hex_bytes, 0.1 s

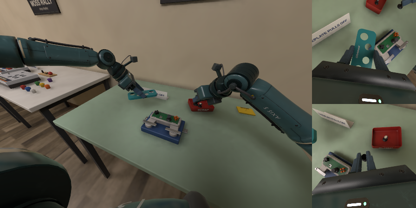R 191 262 403, -17 75 64, 97 2 24, 15. L -70 256 460, 60 78 17, 27 0 -96, 56. Base. Head 18 35. Camera 390, 0 58 81, 100 0 0

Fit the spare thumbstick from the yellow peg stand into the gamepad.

8106DE80E85A7FC7ACFFF800800800800800800939800800800800800
